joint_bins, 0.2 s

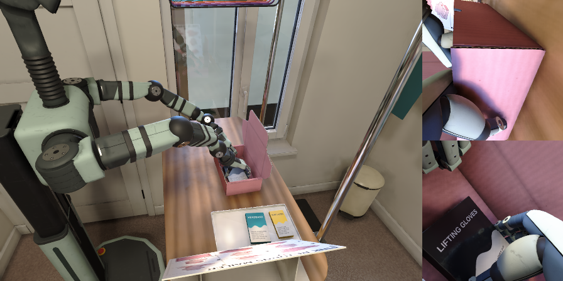R joints 97 -5 34 62 36 7 -6, 640 -62 876, -1 0 -100, 99 -11 -1, 81, tips 12 -10 103, 17 85 105, 3 85 106, -11 84 102. L joints 85 10 23 43 -32 -21 -101, 672 65 885, 56 -14 -82, 7 99 -13, 4, tips 7 -30 104, 19 -45 104, 4 -48 104, -10 -50 102. Torso joints 808. Base. Camera 246 -748 1661, 29 74 -60, 93 -36 1

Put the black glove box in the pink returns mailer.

127 127 128 125 128 127 127 255 128 123 126 128 132 127 128 130 128 128 130 128 128 128 128 127 128 128 128 1 128 128 128 128 128 128 128 128 128 128 128 128 128 128 128 128
